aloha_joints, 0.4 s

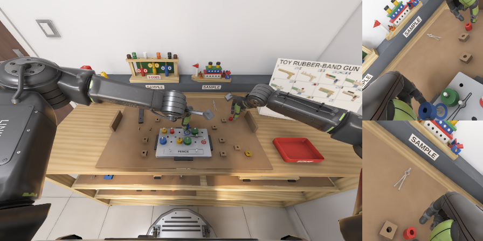R joints 85 55 -90 98 56 -63 56, 575 -280 47, 0 -1 -100, 100 -9 0, 16, tips 15 25 124, 15 69 125, 6 43 74, -10 40 66, -21 39 60. L joints 106 19 -108 110 -118 65 -97, 469 -22 83, 1 2 -100, -95 31 0, 13, tips 15 -27 124, 15 -64 125, 6 -45 63, -10 -43 56, -22 -41 51. Torso joints 362. Base. Head 0 46. Camera 104 -2 492, 69 0 -72, 0 -100 0
[1.850, 0.327, -1.878, 1.918, -2.068, 1.142, -1.687, 0.13, 0.015, -0.027, 0.124, 0.015, -0.064, 0.125, 0.006, -0.045, 0.063, -0.010, -0.043, 0.056, -0.022, -0.041, 0.051, 1.485, 0.956, -1.568, 1.703, 0.980, -1.107, 0.982, 0.16, 0.015, 0.025, 0.124, 0.015, 0.069, 0.125, 0.006, 0.043, 0.074, -0.010, 0.040, 0.066, -0.021, 0.039, 0.060, 0.362, 0.000, 0.000, 0.000, 0.002, 0.802]

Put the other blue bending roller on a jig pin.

[1.827, 0.312, -1.883, 1.886, -2.088, 1.097, -1.728, 0.00, 0.020, -0.060, 0.111, 0.021, -0.034, 0.111, 0.006, -0.045, 0.063, -0.011, -0.042, 0.056, -0.021, -0.042, 0.052, 1.483, 0.957, -1.568, 1.709, 0.973, -1.107, 0.990, 0.17, 0.015, 0.025, 0.124, 0.015, 0.069, 0.125, 0.006, 0.044, 0.074, -0.010, 0.040, 0.065, -0.021, 0.040, 0.060, 0.362, 0.000, 0.000, 0.000, 0.002, 0.802]
